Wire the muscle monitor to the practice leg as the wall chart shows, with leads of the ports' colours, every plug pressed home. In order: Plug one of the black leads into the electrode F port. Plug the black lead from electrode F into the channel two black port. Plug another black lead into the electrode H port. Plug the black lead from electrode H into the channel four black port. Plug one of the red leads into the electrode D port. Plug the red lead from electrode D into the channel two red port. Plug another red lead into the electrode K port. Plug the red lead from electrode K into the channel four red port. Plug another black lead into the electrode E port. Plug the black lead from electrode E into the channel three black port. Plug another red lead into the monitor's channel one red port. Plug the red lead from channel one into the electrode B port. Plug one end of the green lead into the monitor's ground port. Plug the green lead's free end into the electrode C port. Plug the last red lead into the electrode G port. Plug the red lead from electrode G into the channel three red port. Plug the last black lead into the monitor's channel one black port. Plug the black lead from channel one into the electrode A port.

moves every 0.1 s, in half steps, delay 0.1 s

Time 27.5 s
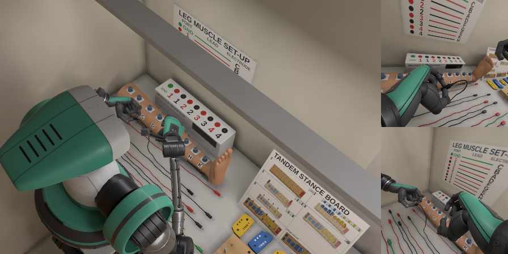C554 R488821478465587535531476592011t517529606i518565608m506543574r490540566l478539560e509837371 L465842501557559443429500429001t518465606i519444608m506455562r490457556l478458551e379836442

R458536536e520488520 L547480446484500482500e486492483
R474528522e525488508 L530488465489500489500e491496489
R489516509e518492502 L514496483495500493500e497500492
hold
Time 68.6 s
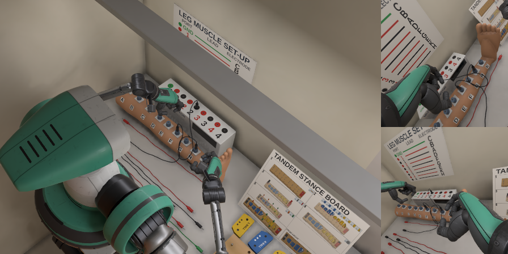C554 R525832453442558558571500570012t518528606i517566608m506543574r490540566l478539559e537800323 L495836508506600499406506467012t517472606i517434607m506457575r490460566l478461560e393819492

L392530534498488502500
L396538532498488504500
L401548529500486504500
L405556527500486504500
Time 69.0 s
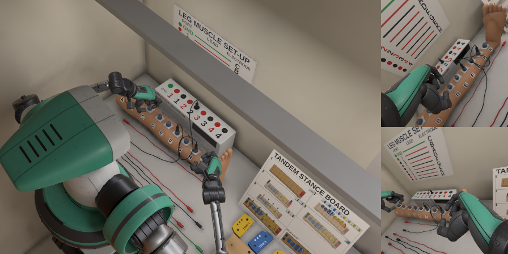C554 R525832453442558558571500570012t518528606i517566608m506543574r490540566l478539559e537800323 L473843515505600499409504459012t517472606i517434607m506457575r490460566l478461560e370812487

L409568525500484504500
L417576524500484504500
L426586519502482504500
L436594516502480504500
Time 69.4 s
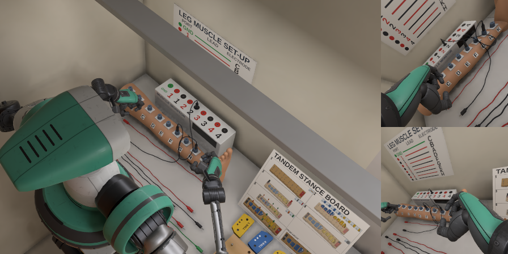C554 R525832453442558558571500570012t518528606i517566608m506543574r490540566l478539559e537800323 L456857520504600499414503449012t517472606i517434607m506457575r490460566l478461560e356808477

L447602513500478504500
L459604510500478504500
L469606507500478504500
L479600506502478504500
